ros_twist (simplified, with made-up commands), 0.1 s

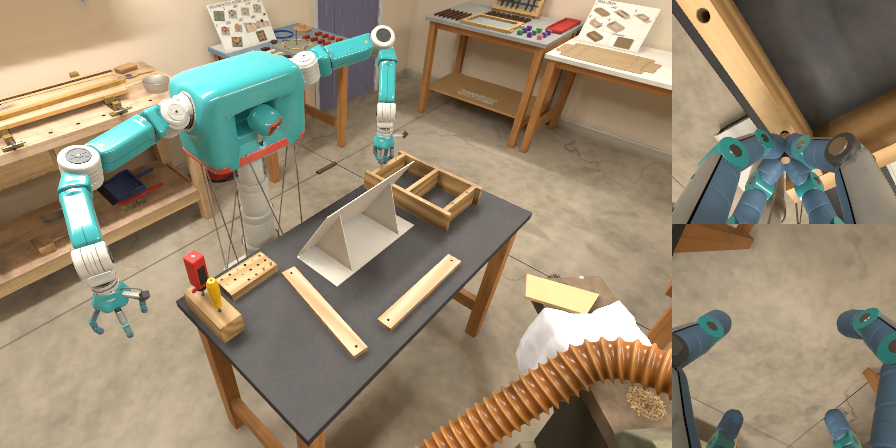R 394 -681 154, -2 -1 -100, -12 -99 1, 92, tips 0 -53 124, 53 0 123, 0 52 123, -53 0 123. L 334 414 113, 0 2 -100, 97 26 1, 2, tips 0 9 122, 7 0 123, 0 -7 122, -8 0 122. Base. Camera 1234 -771 1033, -53 54 -65, 71 70 1

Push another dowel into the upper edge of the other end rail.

right_twist: {linear: {x: 0.000, y: 0.000, z: 0.000}, angular: {x: 0.00, y: 0.00, z: 0.00}}
right_gripper: {position: 0.092}
right_thumb: {thumb_x: 0.000, thumb_y: 0.000, thumb_z: 0.000}
right_index: {index_x: 0.000, index_y: 0.000, index_z: 0.000}
right_middle: {middle_x: 0.000, middle_y: 0.000, middle_z: 0.000}
right_ring: {ring_x: 0.000, ring_y: 0.000, ring_z: 0.000}
left_twist: {linear: {x: -0.003, y: 0.000, z: -0.032}, angular: {x: 0.00, y: 0.00, z: 0.00}}
left_gripper: {position: 0.000}
left_thumb: {thumb_x: 0.000, thumb_y: 0.000, thumb_z: 0.000}
left_index: {index_x: 0.000, index_y: 0.000, index_z: 0.000}
left_middle: {middle_x: 0.000, middle_y: 0.000, middle_z: 0.000}
left_ring: {ring_x: 0.000, ring_y: 0.000, ring_z: 0.000}
cmd_vel: {linear: {x: 0.000, y: 0.000}, angular: {z: 0.00}}
